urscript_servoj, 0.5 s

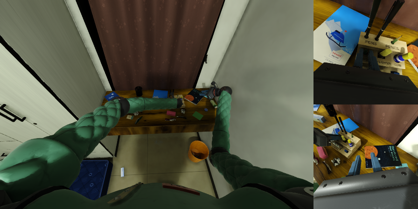R joints 24 11 19 78 49 -79 -76, 903 -432 184, 58 54 -61, 76 -62 18, 29. L joints 60 0 -102 56 14 -60 99, 924 -162 59, 75 10 -66, 13 -99 0, 16. Torso joints 916. Base. Camera 144 -5 912, 65 0 -76, -1 -100 0
servoj([0.4121, 0.1969, 0.3331, 1.3591, 0.8588, -1.3745, -1.3340]) # right
rq_move(187) # right
servoj([1.0483, 0.0003, -1.7821, 0.9846, 0.2370, -1.0543, 1.7316]) # left
rq_move(219) # left
set_torso([0.916])
set_base([0.000, 0.000, 0.0000])

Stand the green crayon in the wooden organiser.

servoj([0.4110, 0.1966, 0.3330, 1.3627, 0.8584, -1.3755, -1.3326]) # right
servoj([1.0675, 0.0477, -1.7605, 1.1150, 0.2538, -1.1254, 1.7359]) # left
set_base([0.000, 0.000, 0.0001])
